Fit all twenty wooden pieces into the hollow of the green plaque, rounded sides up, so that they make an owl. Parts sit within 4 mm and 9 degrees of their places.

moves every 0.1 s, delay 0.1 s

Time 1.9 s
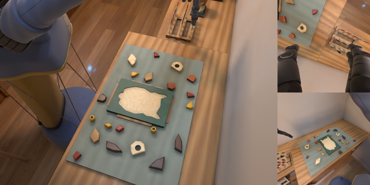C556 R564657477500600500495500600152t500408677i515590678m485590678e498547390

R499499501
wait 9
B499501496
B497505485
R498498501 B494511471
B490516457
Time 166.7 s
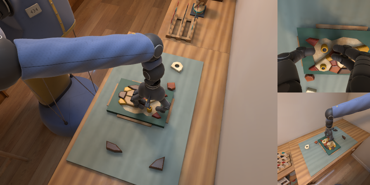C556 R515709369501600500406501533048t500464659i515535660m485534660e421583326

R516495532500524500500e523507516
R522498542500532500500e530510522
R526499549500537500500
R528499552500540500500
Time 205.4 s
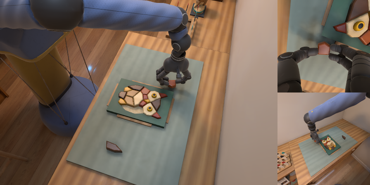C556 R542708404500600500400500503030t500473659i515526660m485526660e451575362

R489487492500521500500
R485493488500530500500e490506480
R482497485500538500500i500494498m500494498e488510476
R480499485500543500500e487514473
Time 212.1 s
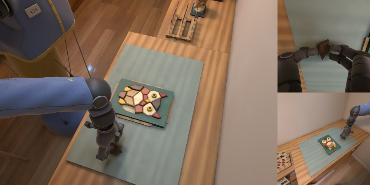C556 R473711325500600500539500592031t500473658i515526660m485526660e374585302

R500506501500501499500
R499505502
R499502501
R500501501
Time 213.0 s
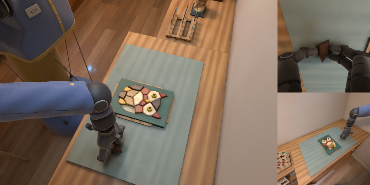C556 R473714325500600500539500592032t500472659i515526660m485526660e374588301

Rt500504500i500495500m500495500
Rt500503500i500496500m500495500
Rt500503500i500497500m500497500
Rt500499500i500499500m500499500
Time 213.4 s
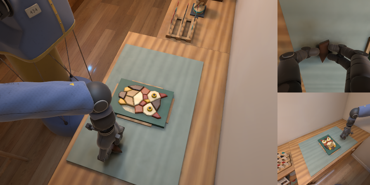C556 R473714325500600500539500592023t500476659i515521660m485521661e374588301

Rt500503497i500496498m500496498
Rt500507495i500493496m500493496
R499497501t500509495i500493496m500492496
R499495502i500492497
R500493502
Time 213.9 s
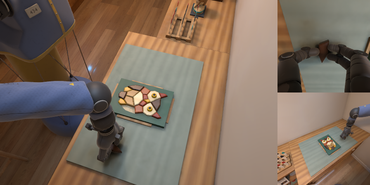C556 R473714325500600500539500592022t500476659i515520660m485520660e374588301

R500491501t500509496i500493497m500493497
R500492501t500508496
Ri500494497
Ri500494498m500494498
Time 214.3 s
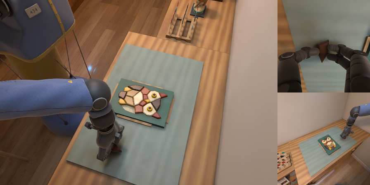C556 R473712325500600500539500592022t500476659i515520660m485520660e374587301

Rt500507497m500495498
Ri500495498
R500496501t500506497
R500491501
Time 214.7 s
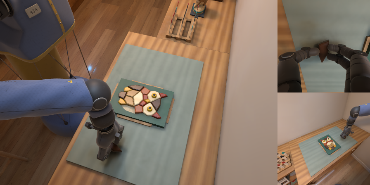C556 R473712325500600500539500592022t500476659i515520660m485520660e374587301

R500486502500498501500e500493502
R500482503500496501500m500496498e502490504
R501482506500491500500e501490504
R503484510500483500500
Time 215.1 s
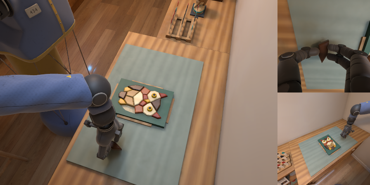C556 R473706325500600500536500593022t500476659i515520660m485520660e374583302

R505489515500474500500
R507494520500465500500
R508498522500459500500e515490508
R509498524500456500500e516496506
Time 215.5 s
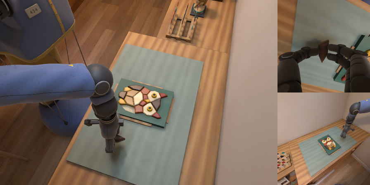C556 R476703331500600500494500600022t500476659i515520660m485520660e376580304

R509498525500455500500e515506502
R508499524500454500500e515505503
R509499524501453500500e516496507
R509498525501453500500e517491510
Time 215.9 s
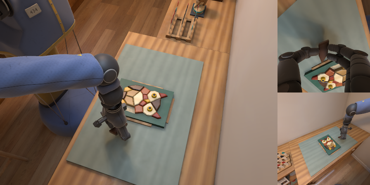C556 R479703341500600500435500576022t500476659i515520660m485520660e383578307

R509498525500454499500e516496508
R509498525500454499500e514507503
R509499524501454500500
R509499524501454500500
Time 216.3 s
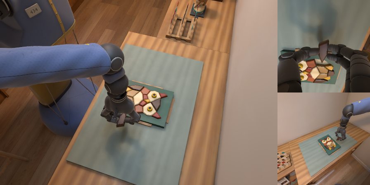C556 R484703351500600500402500518022t500476659i515520660m485520660e390576310

R509498524500453499500
R509498525500454499500e518490513
R508499525500455500500e518494511
R508500524501455500500e517506506
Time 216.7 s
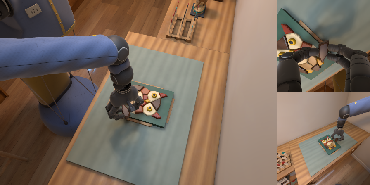C556 R488703361500600500412500453022t500476659i515520660m485520660e397574315

R507502521501459500500e514511503
R506502517500466499500
R504502514500475499500
R503502510500484500500
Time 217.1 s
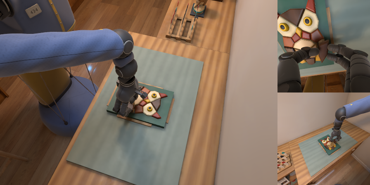C556 R490704368500600500450500414022t500476659i515520660m485520660e403574318

R502501506500491500500
hold
hold
hold
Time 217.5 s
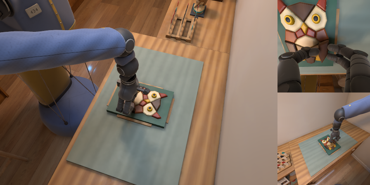C556 R491705370500600500460500408022t500476659i515520660m485520660e406574319

R499499501500500500500
R498499500500499500500m500497499
R498501500
R499502500
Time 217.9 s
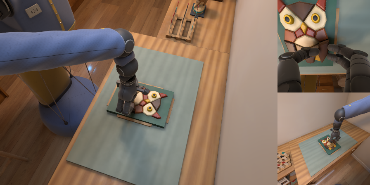C556 R491705370500600500461500408022t500476659i515520660m485520660e405574319

R499504501
R499504501
R499505502
R500504502
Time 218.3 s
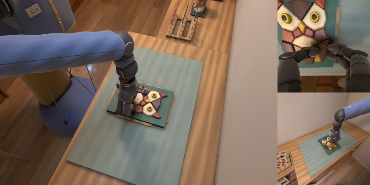C556 R491707370500600500461500408022t500476659i515520660m485520661e405575319

R500504501
R500504501
R500504501
R500503502
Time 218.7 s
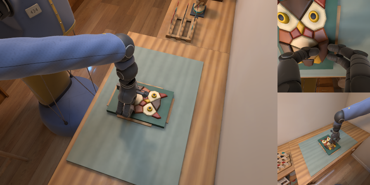C556 R491710370500600500461500408022t500476659i515520660m485520661e406577318

R499502502
hold
hold
hold
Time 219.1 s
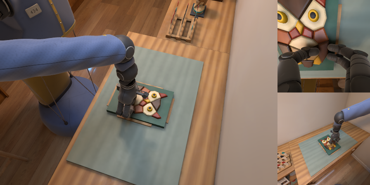C556 R491711370500600500461500408022t500476659i515520660m485520661e407578318

Rt500503499i500497499m500498500
Rt500499500i500499500m500499500
Rt500498500i500502500m500502500
Rt500497500i500503500m500503500
Rt500498500i500504500m500504500
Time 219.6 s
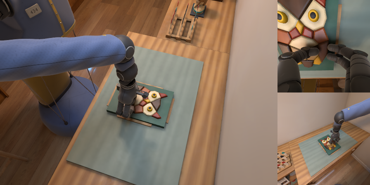C556 R491711370500600500461500408024t500475659i515521660m485521661e407578318

Rt500500499
Rm500501499
hold
R500496501t500501500
R500492501
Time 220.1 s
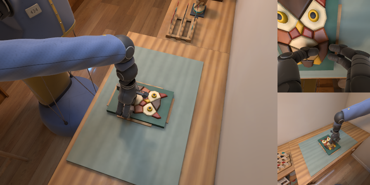C556 R491711370500600500461500408027t500474658i515524661m485523660e407578318

R500484501
R500476502e495487503
R500477502
R500487502
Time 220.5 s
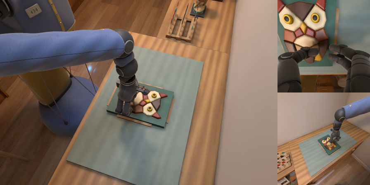C556 R491704370501600500461500408027t500475658i515524661m485523660e405574319

hold
R500499501
hold
R500490504t500492500i500508499m500509500
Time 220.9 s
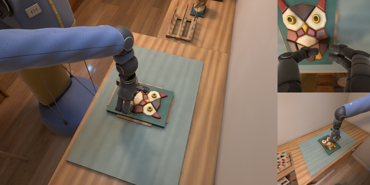C556 R491703370500600500461500408027t500475658i515524660m485523660e404572319

R502475509t500487505i500516509m500517509
R505464516500499500500t500482514i500519516m500519516
R508461522t500474517i500526516m500526516
R509466524t500472513i500527510m500527510e508481516
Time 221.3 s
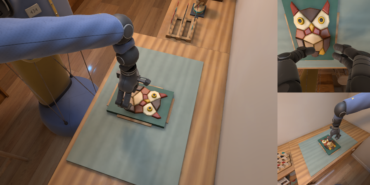C556 R492692374501600500461500408059t500460668i515541672m485541672e404568321

R509472524t500471506i500528504m500528504
R507479520t500470501i500529501m500529501
R505486515t500471500i500528500m500528500
R503492510i500520499m500520499
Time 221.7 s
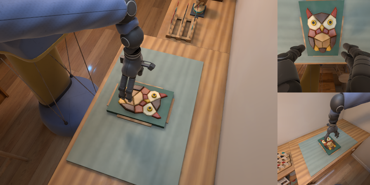C556 R496682383500600500461500408130t500423677i515576679m485575679e407561328

Ri500510499
hold
R499499502
hold
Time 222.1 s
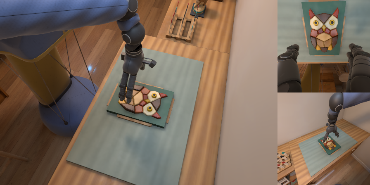C556 R496681384500600500462500408152t500408677i515590678m485591678e408560329

hold
hold
hold
hold
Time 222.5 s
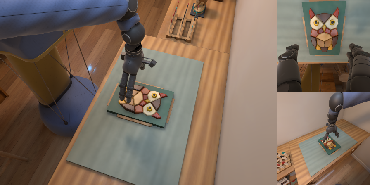C556 R496681385500600500462500408152t500408677i515590678m485591678e408560329

hold
hold
hold
hold
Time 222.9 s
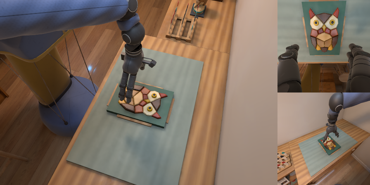C556 R496681385500600500462500408152t500408677i515590678m485591678e408560329

done
